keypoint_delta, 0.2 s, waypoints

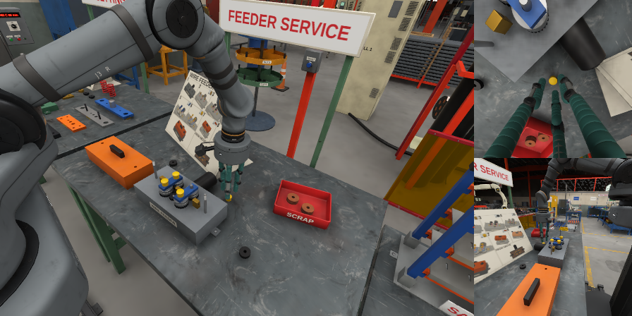R 9 518 524, -1 100 -1, -80 0 60, 32. Base. Camera 1385, 4 60 80, 100 -7 0

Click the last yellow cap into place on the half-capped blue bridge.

R500507500502500502502500501 B500500500
